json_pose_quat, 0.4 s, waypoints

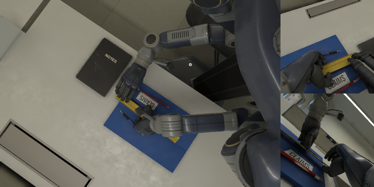R 342 -8 43, 51 52 -68, 40 56 72, 23, tips 15 28 124, 21 65 125, 4 66 126, -12 67 122, -28 69 109. L 298 67 19, -2 -56 -83, -68 -60 42, 18, tips 17 -23 107, 17 -68 108, 6 -44 68, -10 -41 60, -22 -40 54. Camera 306 69 943, -2 -9 -100, -98 19 0
{"right": {"position": [0.342, -0.008, 0.043], "rotation": [0.171, 0.300, 0.867, 0.359], "gripper": 0.023, "thumb": [0.015, 0.028, 0.124], "index": [0.021, 0.065, 0.125], "middle": [0.004, 0.066, 0.126], "ring": [-0.012, 0.067, 0.122], "little": [-0.028, 0.069, 0.109]}, "left": {"position": [0.298, 0.067, 0.019], "rotation": [0.275, 0.888, -0.354, 0.098], "gripper": 0.018, "thumb": [0.017, -0.023, 0.107], "index": [0.017, -0.068, 0.108], "middle": [0.006, -0.044, 0.068], "ring": [-0.010, -0.041, 0.060], "little": [-0.022, -0.040, 0.054]}}

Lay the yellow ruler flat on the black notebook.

{"right": {"position": [0.353, 0.000, 0.036], "rotation": [0.171, 0.301, 0.867, 0.359], "index": [0.021, 0.066, 0.125], "middle": [0.004, 0.065, 0.126], "ring": [-0.012, 0.066, 0.122]}, "left": {"gripper": 0.015, "thumb": [0.017, -0.024, 0.106], "index": [0.017, -0.065, 0.107], "middle": [0.006, -0.044, 0.067], "little": [-0.021, -0.040, 0.053]}}
